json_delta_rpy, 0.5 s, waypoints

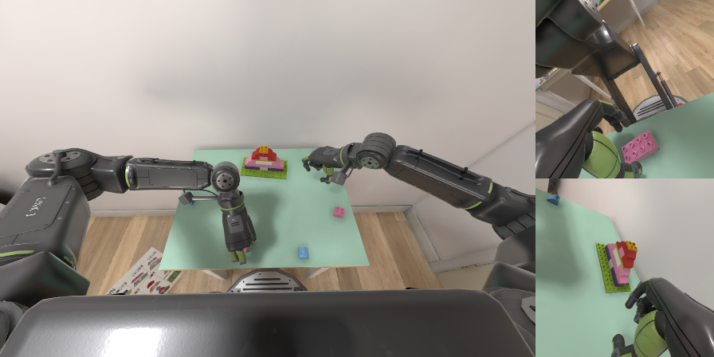R 445 -167 860, 4 0 -100, 73 68 3, 26, tips 15 18 113, 16 76 114, 6 43 69, -10 41 61, -21 40 55. L 237 84 805, -1 0 -100, 97 24 -1, 54, tips 15 -12 124, 24 -81 125, 6 -81 125, -10 -40 66, -22 -39 59. Base. Head -1 55. Camera 94 -2 1347, 57 -1 -82, -2 -100 0

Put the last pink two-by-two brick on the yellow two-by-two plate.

{"right": {"position": {"x": -91.0, "y": -93.5, "z": -54.8}, "rotation": {"roll": -0.9, "pitch": 2.2, "yaw": 27.8}, "grip": 0.36, "thumb": {"thumb_x": -0.5, "thumb_y": -5.8, "thumb_z": -1.7}, "index": {"index_x": -0.5, "index_y": 5.5, "index_z": -2.1}, "middle": {"middle_x": 0.0, "middle_y": -0.3, "middle_z": 4.9}, "ring": {"ring_x": -0.1, "ring_y": -0.4, "ring_z": 4.7}, "little": {"little_x": -0.2, "little_y": -1.2, "little_z": 4.5}}, "left": {"position": {"x": -0.1, "y": -0.3, "z": 0.1}, "rotation": {"roll": 0.1, "pitch": 0.0, "yaw": 0.0}, "grip": 0.57, "thumb": {"thumb_x": -0.1, "thumb_y": -0.1, "thumb_z": 0.0}, "index": {"index_x": 0.0, "index_y": -0.8, "index_z": -0.2}, "middle": {"middle_x": 0.0, "middle_y": -0.1, "middle_z": 0.0}, "ring": {"ring_x": 0.0, "ring_y": 0.0, "ring_z": 0.1}, "little": {"little_x": 0.7, "little_y": 0.2, "little_z": -0.8}}, "base": {"forward": -0.1, "left": 0.0, "turn_left": 0.0}, "head": {"pan": -0.1, "tilt": -0.1}}
